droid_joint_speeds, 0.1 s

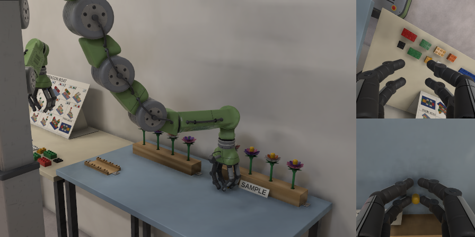R joints 23 22 4 60 148 104 39, 517 -382 797, 0 0 -100, 7 100 0, 6, tips 18 -10 147, 18 11 147, -18 14 148, -18 -15 148. L joints 44 -33 77 66 125 141 13, 333 440 976, 0 0 -100, -38 93 0, 36, tips 18 26 147, 18 -26 147, -18 -25 147, -18 26 147. Torso joints 810. Base. Camera -650 -1084 1453, 75 59 -29, 62 -78 1

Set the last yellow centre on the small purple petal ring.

[0.00, 0.00, 0.00, 0.00, 0.00, 0.00, 0.00, 1.00, 0.000, 0.000, 0.000, 0.000, -0.011, 0.000, 0.000, 0.000, 0.000, 0.000, 0.000, 0.000, 0.00, 0.00, 0.00, 0.00, 0.00, 0.00, 0.00, 0.71, 0.000, 0.000, 0.000, 0.000, 0.000, 0.000, 0.000, 0.000, 0.000, 0.000, 0.000, 0.000, 0.000, 0.000, 0.000, 0.00]
